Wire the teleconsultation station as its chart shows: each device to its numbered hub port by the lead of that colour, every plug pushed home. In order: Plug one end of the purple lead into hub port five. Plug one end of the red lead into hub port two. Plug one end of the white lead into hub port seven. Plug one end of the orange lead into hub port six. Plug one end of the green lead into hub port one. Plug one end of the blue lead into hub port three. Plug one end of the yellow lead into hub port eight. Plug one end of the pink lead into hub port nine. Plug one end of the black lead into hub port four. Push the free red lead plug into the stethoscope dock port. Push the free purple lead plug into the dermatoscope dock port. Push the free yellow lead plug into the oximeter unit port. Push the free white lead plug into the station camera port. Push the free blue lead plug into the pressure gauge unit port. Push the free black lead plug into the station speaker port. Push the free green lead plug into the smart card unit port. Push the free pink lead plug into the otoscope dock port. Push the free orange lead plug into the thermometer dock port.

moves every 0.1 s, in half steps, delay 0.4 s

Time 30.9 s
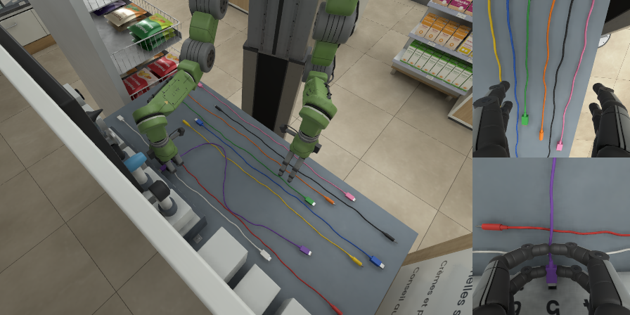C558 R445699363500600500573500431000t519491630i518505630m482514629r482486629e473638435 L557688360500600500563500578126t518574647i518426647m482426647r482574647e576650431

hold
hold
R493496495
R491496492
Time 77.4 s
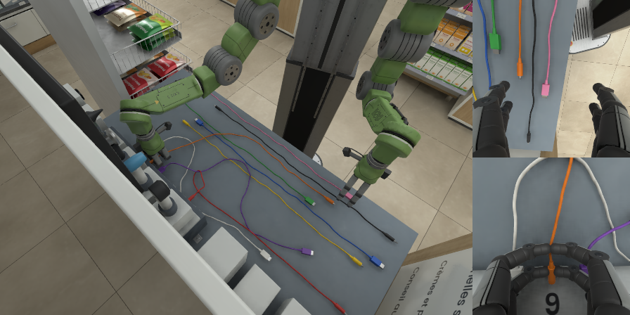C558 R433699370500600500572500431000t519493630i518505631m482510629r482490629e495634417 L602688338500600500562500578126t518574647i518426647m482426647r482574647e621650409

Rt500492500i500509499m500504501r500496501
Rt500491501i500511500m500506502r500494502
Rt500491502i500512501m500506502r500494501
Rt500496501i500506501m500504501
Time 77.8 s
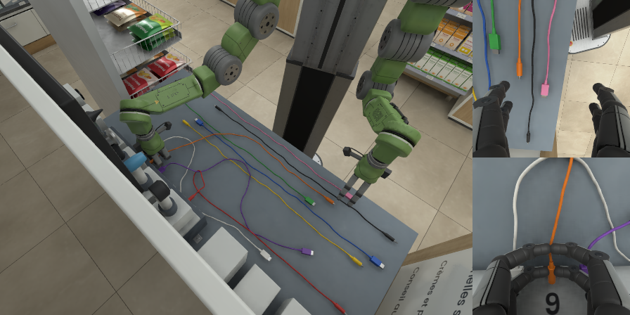C558 R433699370500600500572500431000t519493630i518505631m482510629r482490629e494633417 L602688339500600500562500578126t518574647i518426647m482426647r482574647e621650410

Rt500499500i500501500m500504501r500498500
R501496502t500501500r500498501
R503488503m500504501
R505478503m500504501r500497501
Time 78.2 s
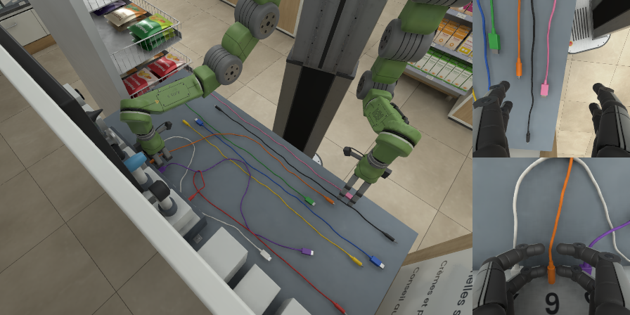C558 R433699370500600500572500431017t519483631i518516630m482514630r482485630e494633417 L602688339500600500562500578126t518574647i518426647m482426647r482574647e621650410

R508462506m500501500r500499500
R509452514500502500500t500497500i500503500m500502500r500497500
R507456533500514500500t500494500i500506501m500504500r500495500
R503466551502528499500i500505500
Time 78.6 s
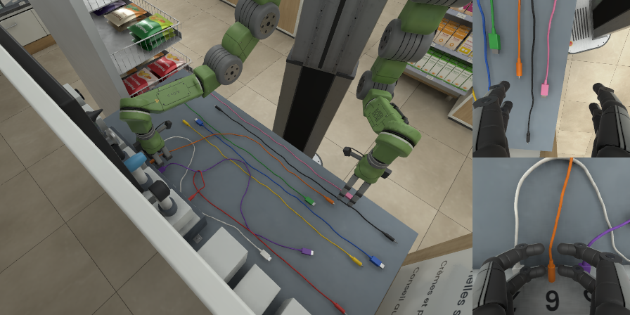C558 R433697370500600500572500431017t519484631i518516630m482517631r482484631e495633417 L602688339500600500562500578126t518574647i518426647m482426647r482574647e621650410

R499482568502536499500
R498494574502536499500
R498500577500536500500
R497498575500536500500
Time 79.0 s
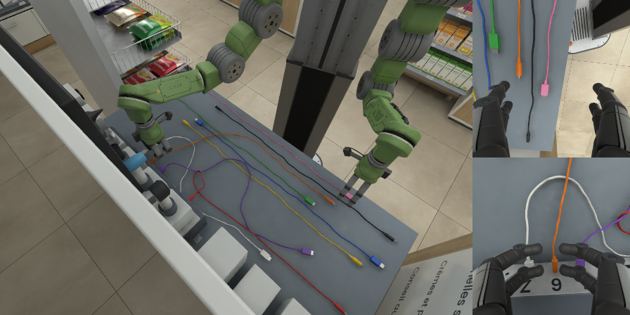C558 R435689375500600499567500426024t519480631i518520631m482520631r482480631e497634420 L602688339500600500562500578126t518574647i518426647m482426647r482574647e621650410

R498498577502538499500
R498500577502538499500
R497500575502536499500
R497498575501536502500
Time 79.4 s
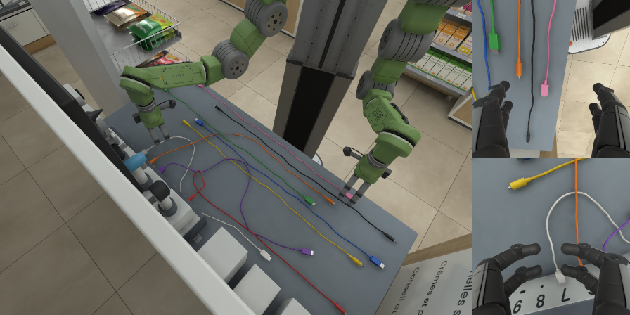C558 R434687390500600499546499411028t519478631i518522630m482522631r482478631e500636427 L602688339500600500562500578126t518574647i518426647m482426647r482574647e621650410

R498498577501536502500
R498500577502536499500
R498500577502536499500
R497498575500538500500
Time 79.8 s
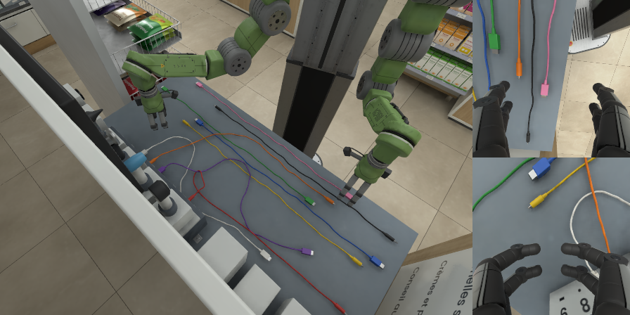C558 R433687406500600499520499402028t519478631i518522630m482522631r482478631e503638433 L602688339500600500562500578126t518574647i518426647m482426647r482574647e621650409

R497498575500538500500
R498500577503536500500
R500500575503536500500
R500498575500536500500
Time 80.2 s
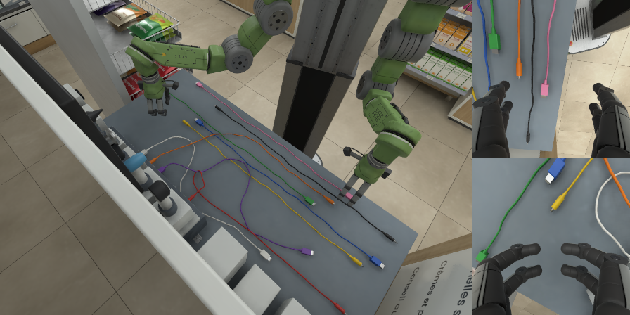C558 R432687422500600499493499400028t519478631i518522630m482522631r482478631e505639438 L602688339500600500562500578126t518574647i518426647m482426647r482574647e621650409

R498500577500536500500
R497506575503536500500
R497518569503536500500
R498528564500536500500
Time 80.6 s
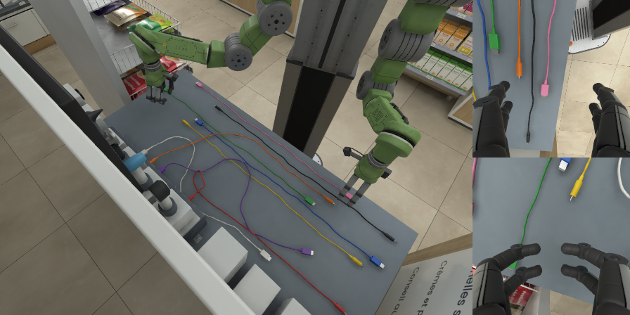C558 R431687438500600499466500406028t519478631i518522630m482522631r482478631e506640442 L602688339500600500562500578126t518574647i518426647m482426647r482574647e621650409

R499528552500530500500
R502522540501522502500
R501512523501512502500
hold
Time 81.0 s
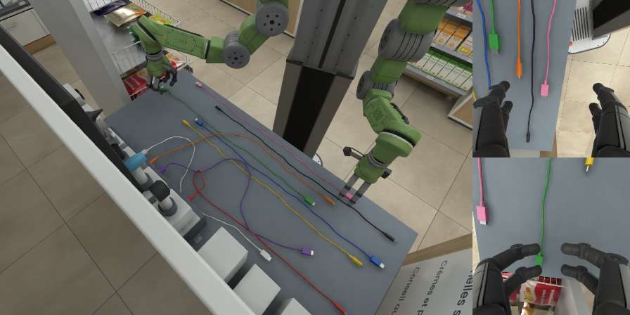C558 R430690453500600500442500418028t519478631i518522630m482522631r482478631e506640446 L602688339500600500562500578126t518574647i518426647m482426647r482574647e621650409

hold
hold
R503498500
hold
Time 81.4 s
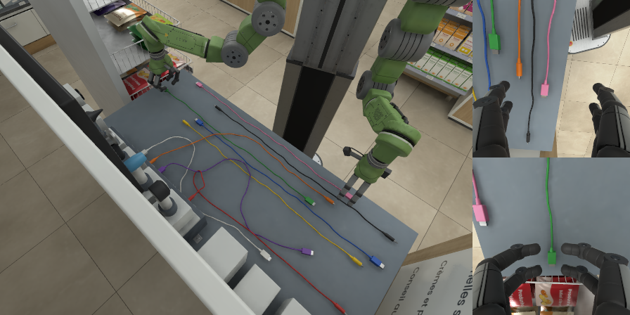C558 R429694460500600499431500427028t519478631i518522630m482522631r482478631e505641448 L602688339500600500562500578126t518574647i518426647m482426647r482574647e621650409

hold
R503512500
R502528499
R503540497
R502542499t500505500i500497500m500497500r500503500
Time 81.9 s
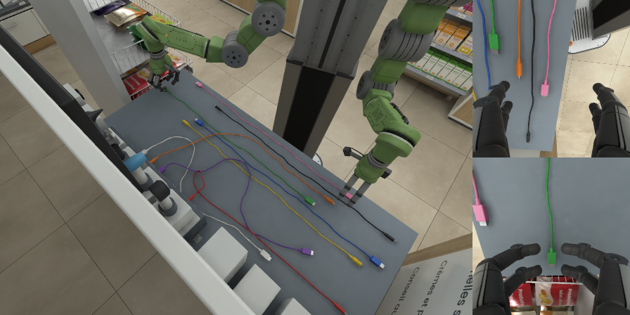C558 R430694460500600500432500427028t519478631i518522630m482522631r482478631e505641448 L602688339500600500562500578126t518574647i518426647m482426647r482574647e621650409

R503538500t500507500i500495500m500494500r500505500
R503528500r500505500
R503514500501500502500i500495500m500494500r500505500
Rt500502500i500495500m500494500r500505500
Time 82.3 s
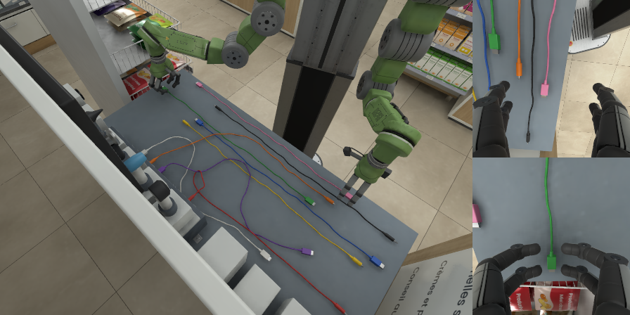C558 R430700460500600500432500427028t519478631i518522630m482522631r482478631e505642448 L602688339500600500562500578126t518574647i518426647m482426647r482574647e621650409

R504502502i500495500m500495500r500505500
Rt500503500i500495500m500500499r500500499
Rt500503500i500495500m500501499r500500499
Rt500504500i500495500
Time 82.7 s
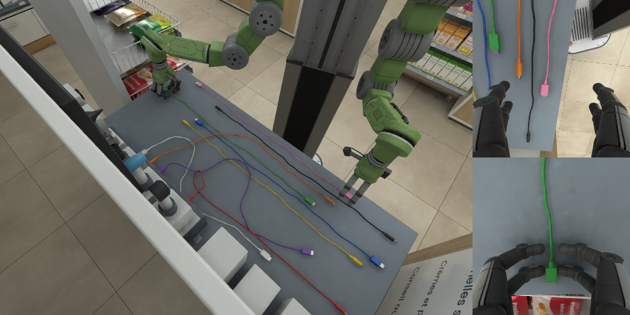C558 R429706459500600500432500427016t519485631i518517630m482516631r482483631e506643448 L602688339500600500562500578126t518574647i518426647m482426647r482574647e621650409

Rt500503500i500495500
Rt500503500i500495500
Rt500503500i500495500
Rt500503500i500495500
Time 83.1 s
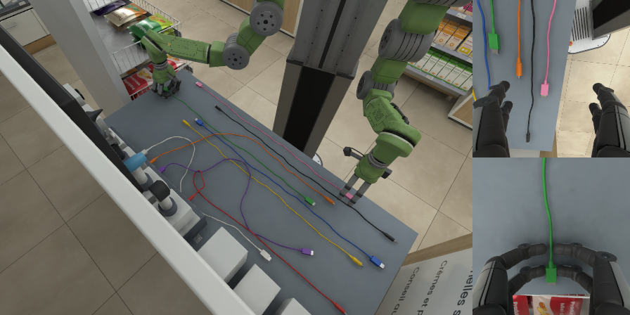C558 R430706460500600500432500427007t519488630i518511630m482515630r482484630e506643447 L602688339500600500562500578126t518574647i518426647m482426647r482574647e621650409

Rt500504500i500495500
Rt500500499i500499499
Rt500507495i500488492m500488494r500512494
Rt500515489i500478482m500477486r500523486
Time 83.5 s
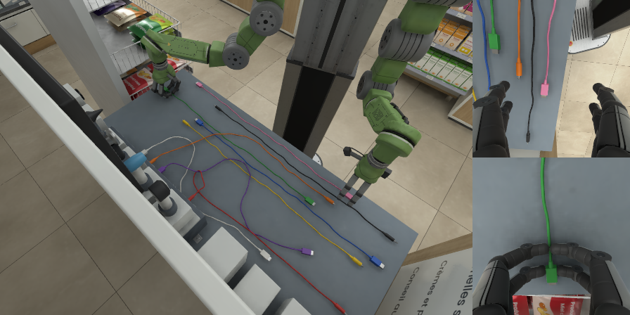C558 R430706460500600500432500427000t519490631i518506631m482516630r482484630e506643447 L602688339500600500562500578126t518574647i518426647m482426647r482574647e621650409

Rt500519485i500472475m500472479r500528479
R503498500i500473477m500473480r500528480
R503490500
R501476502t499518486
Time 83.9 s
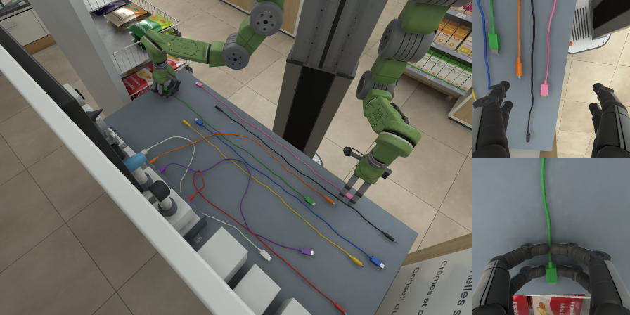C558 R430706460500600500432500427000t519491630i518506630m482514630r482485630e506643448 L602688339500600500562500578126t518574647i518426647m482426647r482574647e621650409

R501460502
R502450493500498500500
R503440466500488500500
R508436437500478500500i500473476
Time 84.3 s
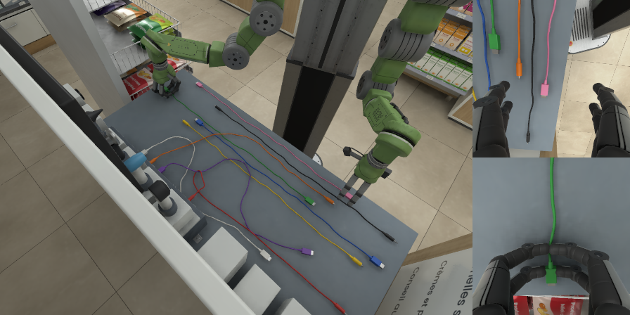C558 R430706460500600500432500427000t519492630i518504629m482513629r482485630e506643447 L602688339500600500562500578126t518574647i518426647m482426647r482574647e621650409

R517446416499474498500
R525462407499474498500
R531480402499472498500
R538494399499472498500
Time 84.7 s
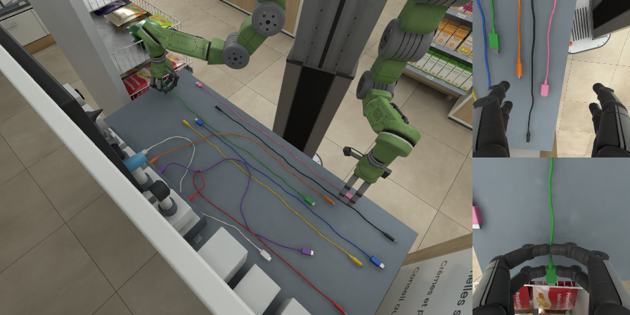C558 R430696457499600500434500425000t518492630i518504630m482513629r482485630e506642447 L602688339500600500562500578126t518574647i518426647m482426647r482574647e621650409

R544498399499472498500
R547500402499474498500
R547500402497474500500
R549500403497472500500
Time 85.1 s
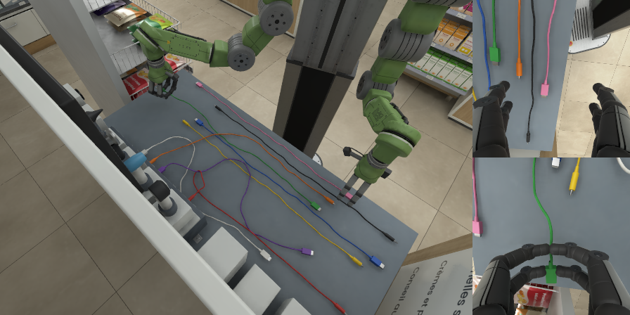C558 R434687438500600500450500413000t518492630i518504630m482513629r482485630e510641443 L602688339500600500562500578126t518574647i518426647m482426647r482574647e621650409

R549498403497472500500
R551498404497474500500
R552500406497474500500
R552500406499472498500
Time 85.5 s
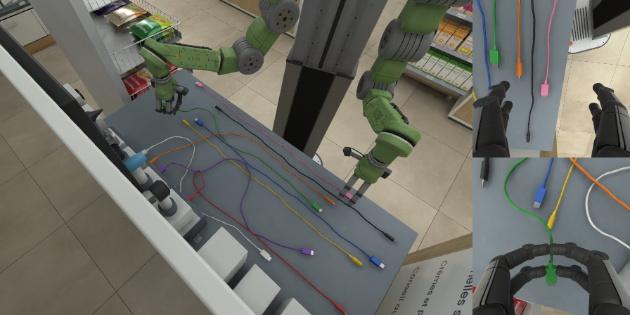C558 R444687416500600501468501405000t518492630i518504630m482513629r482485630e515642439 L602688339500600500562500578126t518574647i518426647m482426647r482574647e621650409

R552498406499472498500
R552498406497474500500r500529479
R555500406497474500500t500519485
R555498406497472500500i500473477
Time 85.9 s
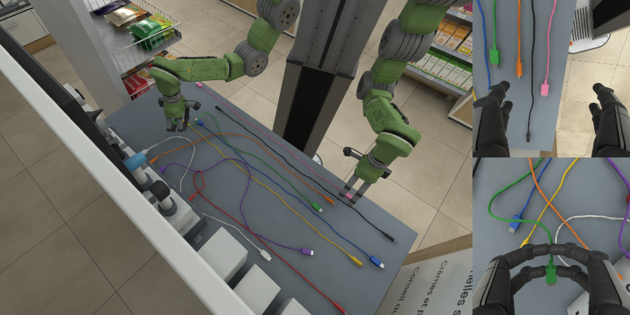C558 R454687396499600500487500401000t518492630i518504630m482513629r482485630e518642436 L602688339500600500562500578126t518574647i518426647m482426647r482574647e621650409

R555498406499472498500m500472480
R555498406499472498500i500473476
R555498406497474500500
R555500406497474500500i500472476m500472479
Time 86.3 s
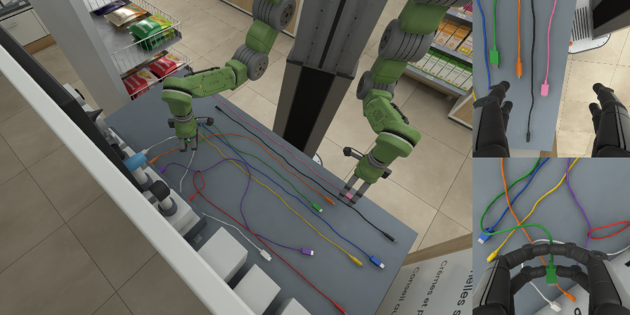C558 R465687376500600500507500400000t519492630i518504630m482513629r482485630e517642431 L602688339500600500562500578126t518574647i518426647m482426647r482574647e621650409

R555504409497472500500
R551512414497472500500
R539524424497472500500
R522532438497470497500
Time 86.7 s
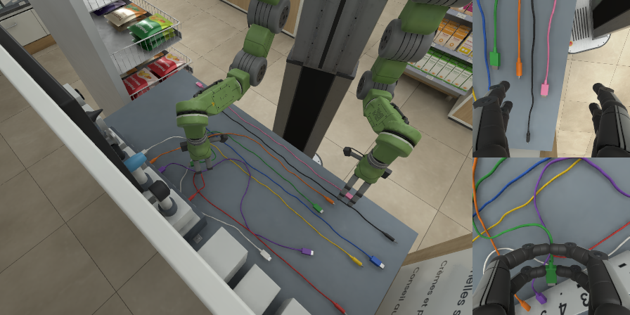C558 R477688356500600501527501404000t519492631i518504630m482513630r482485630e516640421 L602688339500600500562500578126t518574647i518426647m482426647r482574647e621650409

R499534457497466497500
R482532471497466500500
R478526482497472500500
R483518488497480500500
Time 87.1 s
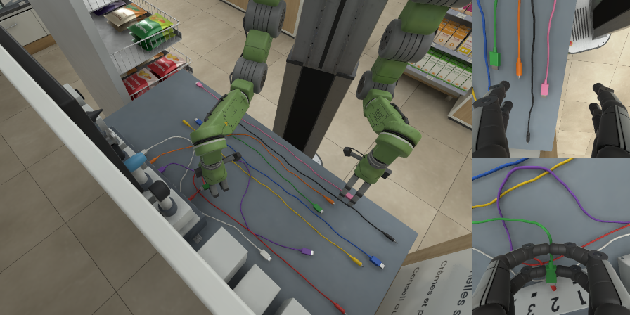C558 R487691337500600500546501411000t519492631i518504630m482513630r482485630e515637409 L602688339500600500562500578126t518574647i518426647m482426647r482574647e621650410

hold
R497500500498496501500
hold
hold
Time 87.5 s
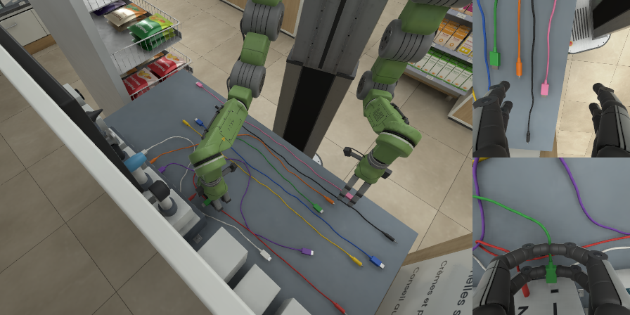C558 R486698330501600501565500424000t519492631i518504630m482513630r482485630e513634402 L602688339500600500562500578126t518574647i518426647m482426647r482574647e621650410

hold
hold
hold
R498500501
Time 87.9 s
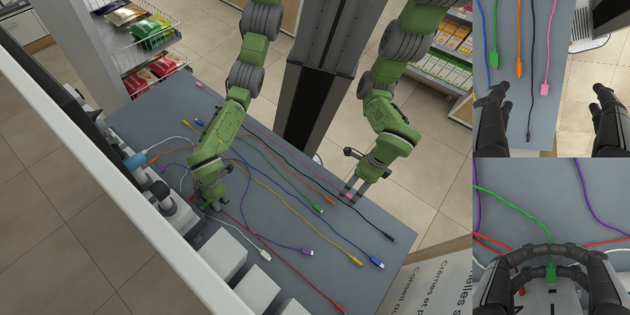C558 R485699329501600500569499428000t519492631i518504630m482513630r482485630e513634401 L603688339500600500562500578126t518574647i518426647m482426647r482574647e621650410

hold
R500498503
hold
hold
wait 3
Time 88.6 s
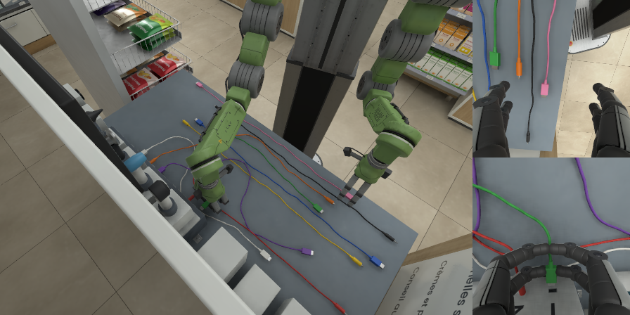C558 R484699329501600500569499428000t519492631i518503630m482513630r482485630e512634401 L602688339500600500562500578126t518574647i518426647m482426647r482574647e621650410

R493498495501496502500
R487498490503492503500
R487498490t500520484
R491500495
R493498495
R493496495
Rr500530478
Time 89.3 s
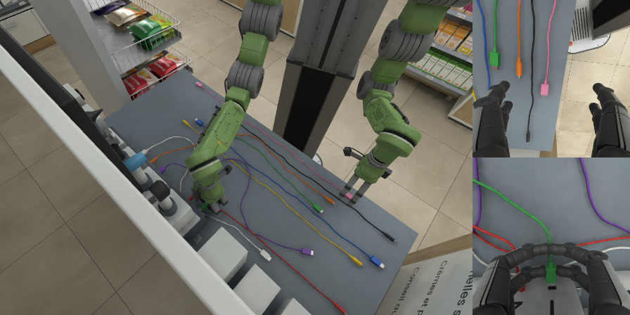C558 R483699328500600501571501430000t519492631i518503630m482513630r482485630e512632399 L602688339500600500562500578126t518574647i518426647m482426647r482574647e621650410

hold
hold
R493496495
R491496492
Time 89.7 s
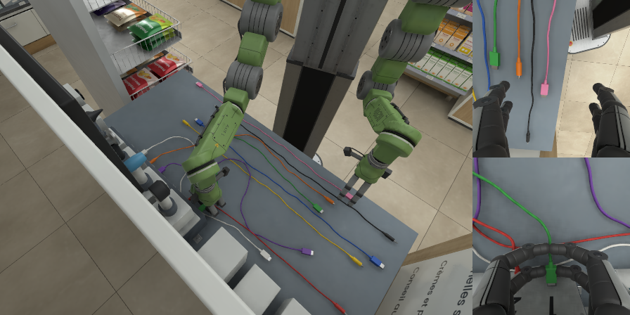C558 R482699326499600501572501430000t519492631i518504630m482513630r482485630e511631397 L603688339500600500562500578126t518574647i518426647m482426647r482574647e621650410

R488494489i500472475
R485494489
R484492487
R484492487m500471478
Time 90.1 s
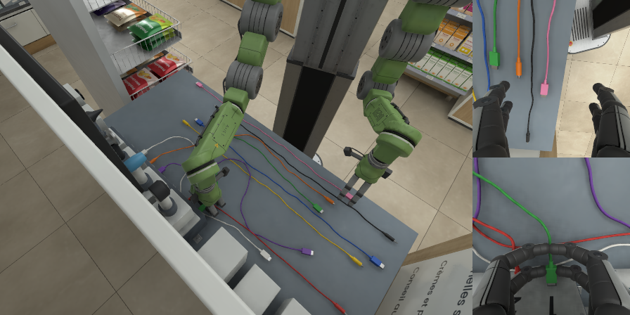C558 R482699326500600501572501430000t519492631i518504630m482513630r482486630e510631397 L603688339500600500562500578126t518574647i518426647m482426647r482574647e621650410

R490494490498500501500
hold
hold
hold
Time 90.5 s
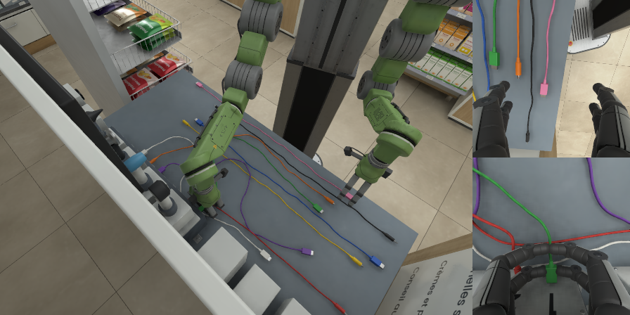C558 R480699325499600501572501430000t519492631i518504630m482514630r482486630e509630395 L603688339500600500562500578126t518574647i518426647m482426647r482574647e621650409

R496494498
R502496506
hold
R504498505
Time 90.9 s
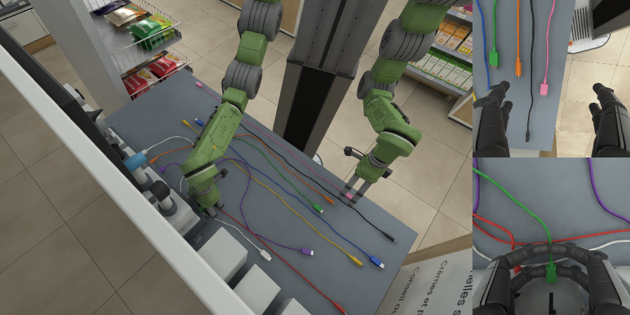C558 R480699325499600501572501430000t519492631i518504630m482513630r482486630e509629395 L603688339500600500562500578126t518574647i518426647m482426647r482574647e621650409

hold
hold
hold
R503498503t500519484i500474477m500472479r500528479
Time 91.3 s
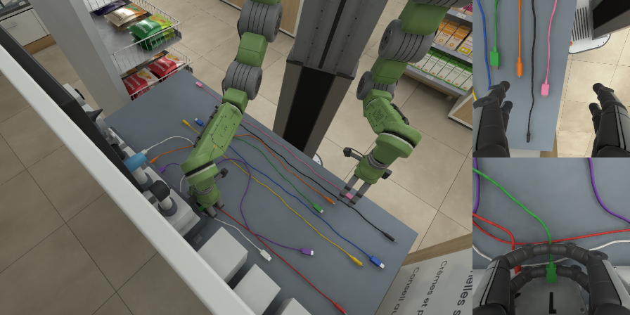C558 R480699325499600501572501430000t519492631i518504630m482514630r482486630e510630396 L602688338500600500562500578126t518574647i518426647m482426647r482574647e621650409

R500498503t500510491i500486487m500482488r500519488
Rt500496497i500504497m500497497r500504497
Rt499490499i500514500m500505500r500496500
R501498502t499489500i500515501m500506500r500495500
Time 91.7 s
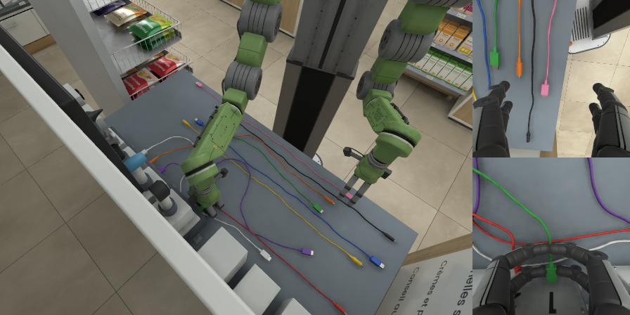C558 R480699325499600501572501430000t519492631i518504630m482514630r482486630e510631396 L602688339500600500562500578126t518574647i518426647m482426647r482574647e621650410

Rr500495500
Rt500498501i500505501r500498501
Ri500501500m500500501
R501494502i500499500m500499500r500501500
R503482503
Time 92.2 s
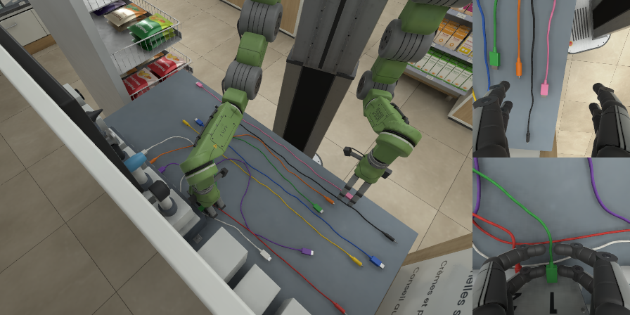C558 R480698325499600501572501430015t518484630i518514630m482517630r482483630e510630396 L602688339500600500562500578126t518574647i518426647m482426647r482574647e621650410

R506468508
R509456511
R507456525500506500500t500497500i500504500m500503500r500496500
R503462542500520500500
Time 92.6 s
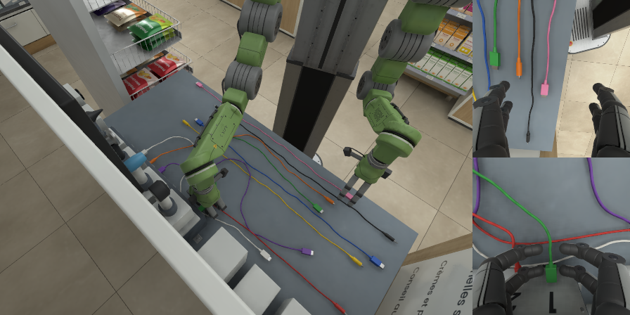C558 R481698325499600501572501430022t518481631i518519630m482519631r482481631e510630396 L602688339500600500562500578126t518574647i518426647m482426647r482574647e621650410

R497476559502532499500t500497500i500503500m500503500r500497500
R495490569502536499500
R493498573502538499500
R491502574502538499500
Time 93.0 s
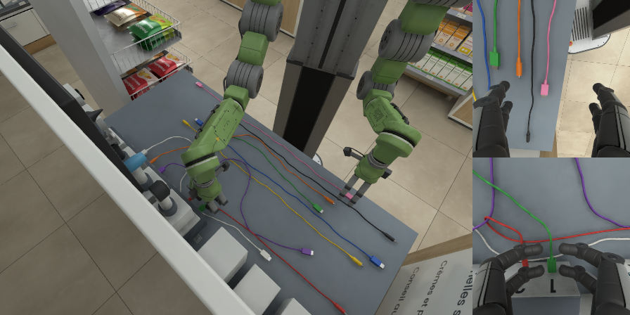C558 R482690327499600500571501429022t518481631i518519630m482519630r482481631e511632399 L602688339500600500562500578126t518574647i518426647m482426647r482574647e621650410

R490502576502538499500
R491500574500536500500
R493500573500536500500
R491500574503538500500e517508549
